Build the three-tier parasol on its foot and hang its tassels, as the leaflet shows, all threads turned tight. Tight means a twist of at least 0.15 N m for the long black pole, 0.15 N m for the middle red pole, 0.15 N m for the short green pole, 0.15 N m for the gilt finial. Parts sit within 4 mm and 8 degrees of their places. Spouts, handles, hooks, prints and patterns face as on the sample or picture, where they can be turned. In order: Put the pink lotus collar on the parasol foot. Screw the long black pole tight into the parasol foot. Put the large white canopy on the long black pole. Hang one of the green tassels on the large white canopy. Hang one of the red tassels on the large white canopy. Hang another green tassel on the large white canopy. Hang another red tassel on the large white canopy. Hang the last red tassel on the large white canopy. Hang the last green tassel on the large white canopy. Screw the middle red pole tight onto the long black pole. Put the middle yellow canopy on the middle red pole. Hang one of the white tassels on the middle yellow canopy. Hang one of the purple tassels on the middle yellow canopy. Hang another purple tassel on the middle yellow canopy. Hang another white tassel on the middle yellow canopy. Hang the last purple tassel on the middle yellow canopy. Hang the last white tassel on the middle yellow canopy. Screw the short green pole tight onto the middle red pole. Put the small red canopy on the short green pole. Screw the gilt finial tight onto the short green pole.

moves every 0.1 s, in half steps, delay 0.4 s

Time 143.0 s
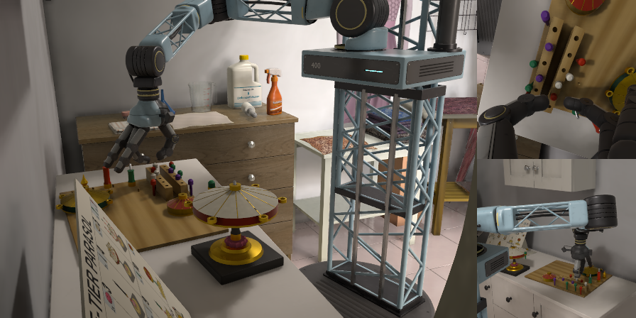C517 R436601569500600500427500432023t500476658i530625657m500522660r470625657e481492668

hold
hold
hold
R501508498
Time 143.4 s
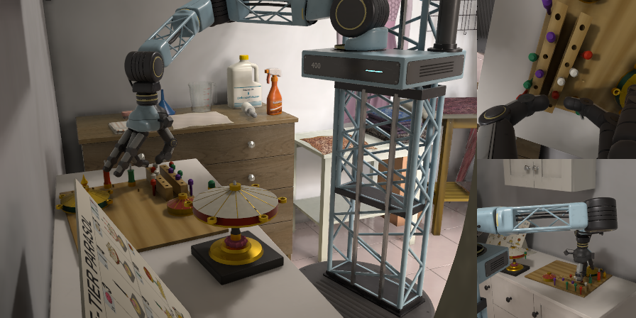C517 R436604570500600500427500432023t500476658i530625657m500522660r470625657e481494668

R503518499
R502522501
R499518502
R500510500
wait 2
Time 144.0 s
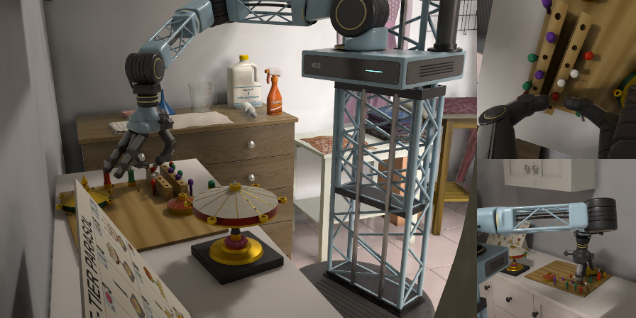C517 R436606570500600500427500432023t500476658i530625657m500522660r470625657e481495668

Rt500502500m500498500
Rt500505500m500495500
R500500500m500495500
Rt500504500m500495500
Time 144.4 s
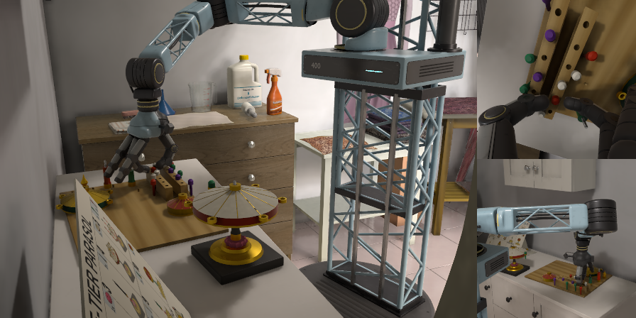C517 R436608570500600500427500432023t500476658i530625657m500522660r470625657e480496667

Rt500503500m500495500
Rt500503500m500495500
Rt500503500m500495500
Rt500500499i500499501m500498498r500499501
Rt500501498i500496504m500496497r500495504
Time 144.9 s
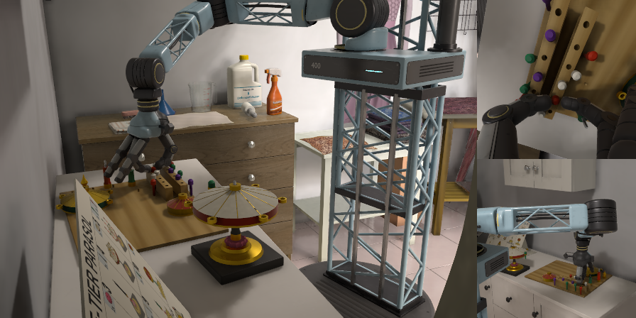C517 R436608570500600500427500432014t500480658i530625657m500517660r470625657e480496667

Ri500493506m500497497r500493506
Rt500503499i500493506m500496499r500493506
Ri500494505m500496499r500492506
Ri500495504
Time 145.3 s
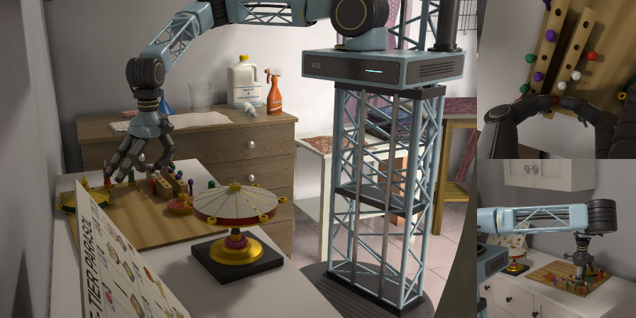C517 R436608570500600500427500432010t500481658i530625657m500514661r470625657e480496667

Ri500497502r500496503
Rr500495503
R500500500
R500492500i500497502e503502506
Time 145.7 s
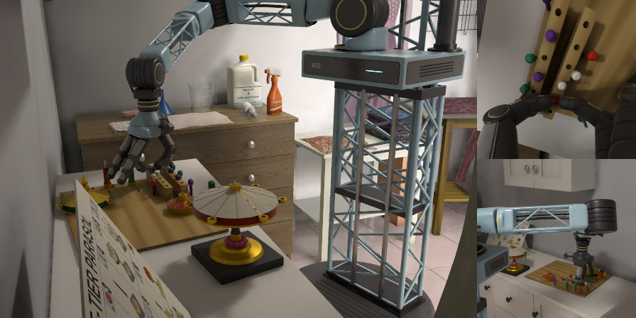C517 R436608570500600500427500432008t500482657i530617664m500513660r470616664e480496667

R500482500i500495503r500496502
R500468500
R500452500t500503499i500496502m500497499
R506438489i500496502e504464500
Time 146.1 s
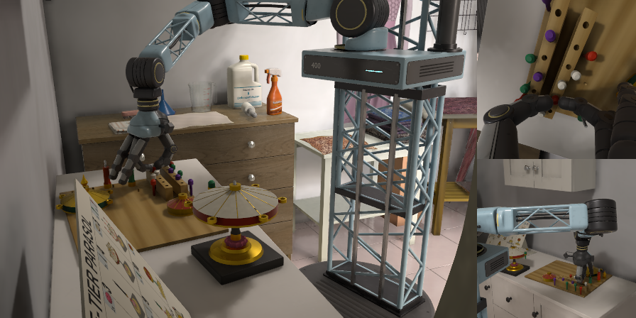C517 R436608570500600500427500432008t500482657i530614666m500513660r470609669e480495667

R519426469e501462494
R532430442500502500500e489464474
R548448417e477468451
R555468403501504498500e468480437
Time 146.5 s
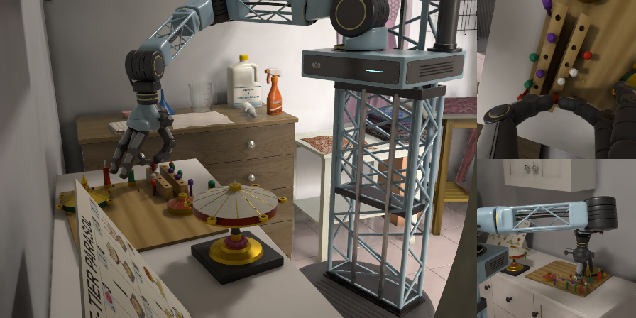C517 R436602570500600500427500432007t500482658i530608669m500512660r470605671e481492668

R558474397501504498500e466486429
R557472399500504500500e467490427
R558472397498504499500e469490424
R558472397498504499500e471488416
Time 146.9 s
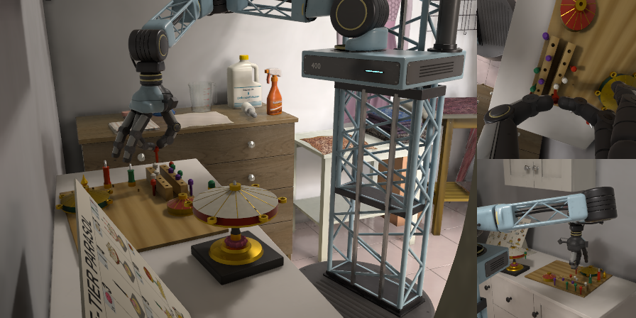C517 R442589560499600500426500433007t500483658i530606670m500513660r470605671e479485664

R557472399e473486415
R559472400500504500500e475488411
R559472400e478490411
R557474399499504497500e482488404
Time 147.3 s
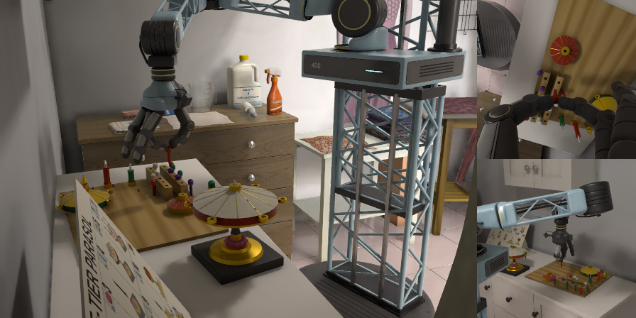C517 R453583540500600501424500435007t500483658i530606670m500513660r470605671e473482649

R557472399499504497500e486488401
R557472399498504499500e489490403
R559472400499504502500e493492400
R557472399500504500500e496494398
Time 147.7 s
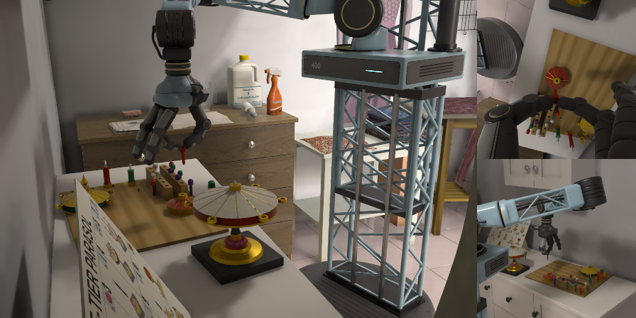C517 R465577519499600501422500437007t500483658i530606670m500513660r470605671e468479630

R558472397498504499500e501492398
R557474399498504499500e505492398
R558474402e511492397
R559474400500504500500e515496394
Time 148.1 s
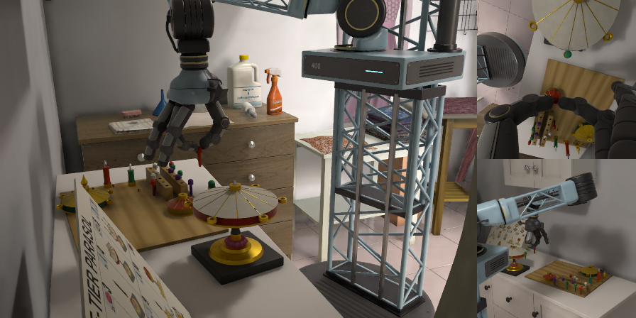C517 R477572498500600501420500439007t500483658i530606670m500513660r470605671e465477610

R560476398e519496394
R557492399498504499500e522502398
R555520403497504501500e524516397
R553542408e524532402
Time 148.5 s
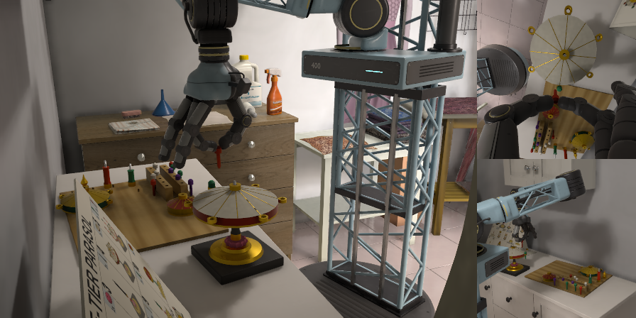C517 R488566478500600501419501442007t500483658i530606670m500513660r470605671e466475589

R551550414500502500500e527536405
R539546432500502500500e522536426
R524542461e512532457
R508532486497502501500
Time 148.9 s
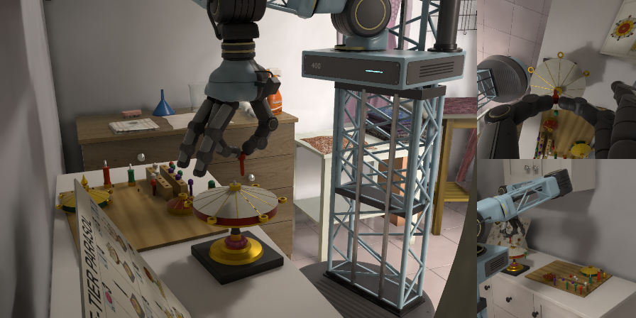C517 R500565457500600501417501444007t500483658i530606670m500513660r470605671e471476567

R501516498
hold
hold
hold
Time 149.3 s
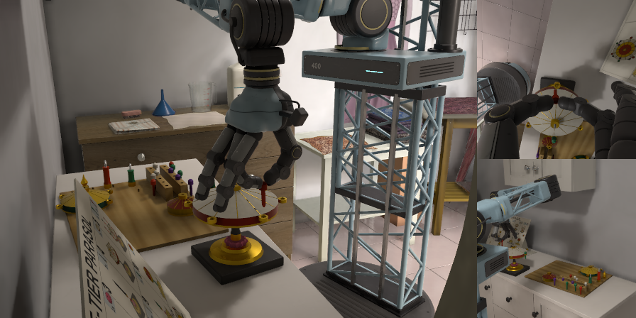C517 R508574443500600502416501445007t500483658i530606670m500513660r470605671e475483551

hold
hold
hold
R496504498
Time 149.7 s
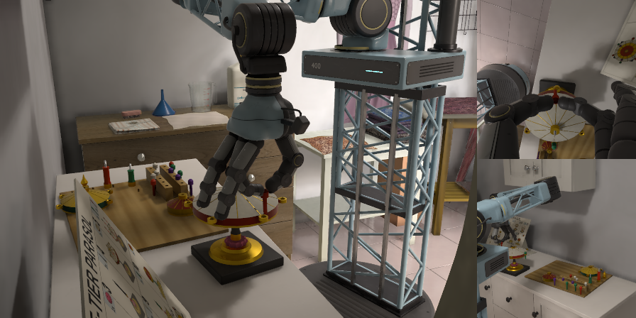C517 R509577443500600500416500446007t500483658i530606670m500513660r470605671e475484551

R495510497
R496516498
R500522500
R502526501
R503530499
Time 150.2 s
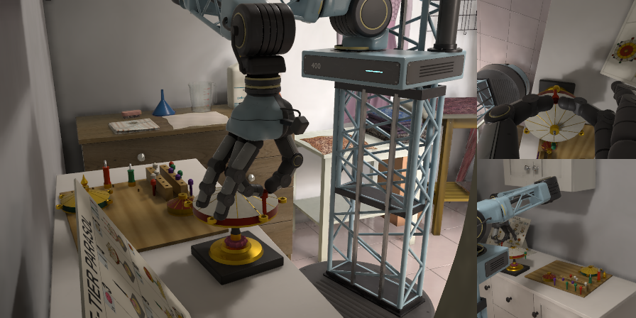C517 R508577443500600500416500446007t500483658i530606670m500513660r470605671e475484551

R503526499e499516497
R502520501e498518499
R499512502
hold
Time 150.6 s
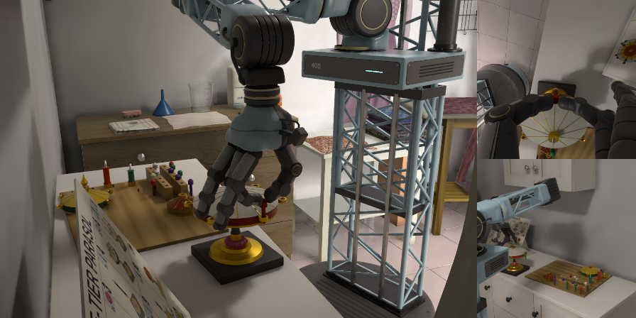C517 R508582443500600500416501446007t500483658i530606670m500513660r470605671e475486550

hold
hold
R502500501500498500500t500501499m500498499
Rt500499500m500499500
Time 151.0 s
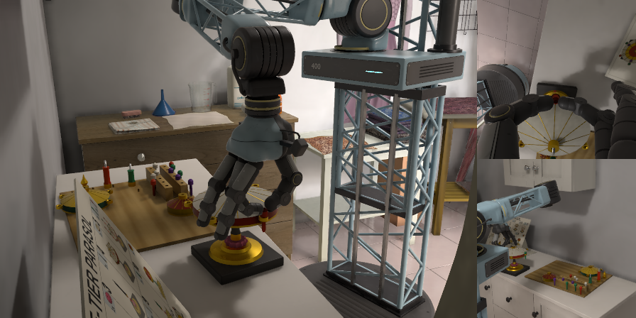C517 R508585442500600500416500446007t500483658i530606670m500513660r470605671e475489550

Rm500501500
R500498500500502500500t500499500
Rt500498500i500504497m500504500r500504497
Rt500495500i500511493m500507500r500512493
Rt500493500i500512492m500508500r500513492
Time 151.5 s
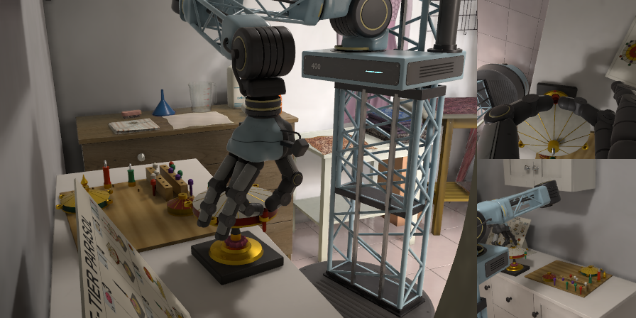C517 R508586443500600500417500445007t500482658i530606670m500512660r470605671e475489550

Rt500495500i500511492r500512491
Ri500509493r500507494
hold
R499490502i500504497r500505496
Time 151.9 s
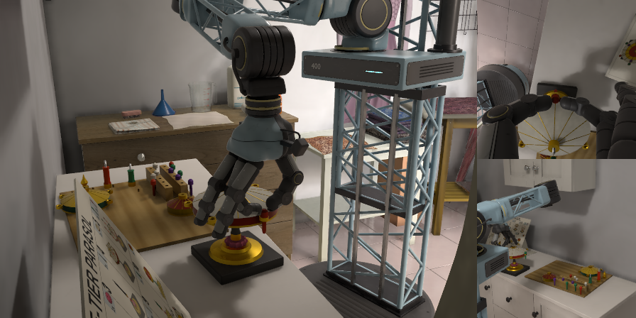C517 R508585443500600500416500446015t500479658i530613666m500518660r470614666e475489549

R497472505500502500500
R489456524500508500500e491472529
R476448553500512500500e480466557
R463452580500516500500e473464583
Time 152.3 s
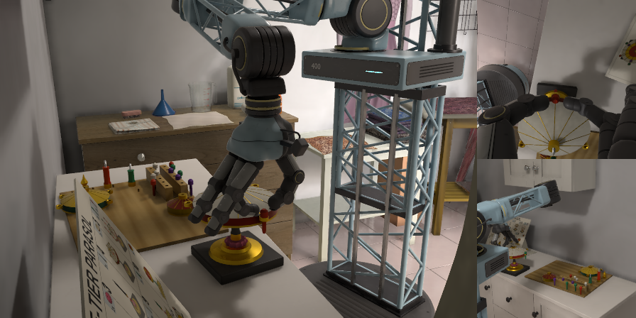C517 R508585443500600500416500446023t500476658i530624658m500522660r470622660e475489549

R457462595500520500500e472464597
R457480600501522498500e474472602
R455498603501522498500e477484601
R452514604501522498500e480490603
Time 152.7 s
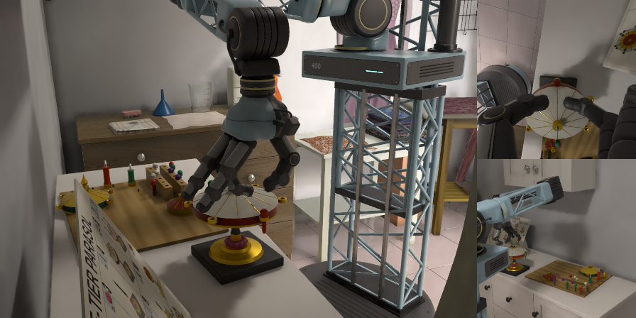C517 R505577450500600500413500451024t500475658i530625657m500522660r470625657e473483555

R452520604503524499500e484494601
R455522603503524499500e488496601
R455522603500522500500e493498601
R455524603500522500500e496498603
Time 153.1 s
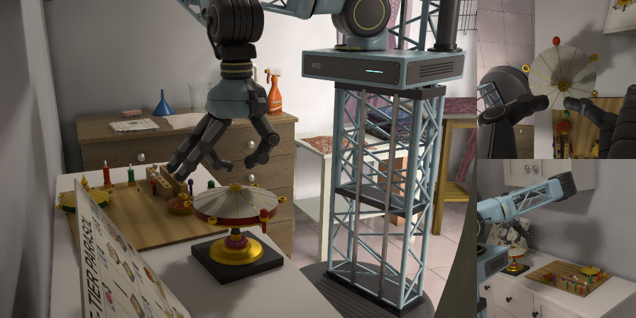C517 R496574470500600500407500464024t500475658i530625657m500522660r470625657e468477576

R453522602500524500500e501498603
R456524601503524499500e505500596
R453524602503522499500e509498601
R455524603500522500500e514502596
